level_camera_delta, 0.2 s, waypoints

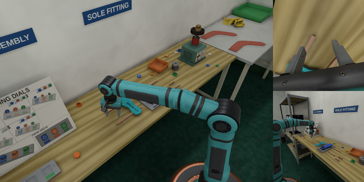R -145 876 750, 1 100 1, -100 0 10, 59. Camera 976, -1 68 74, 100 1 0

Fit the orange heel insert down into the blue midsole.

R448501440499523501500
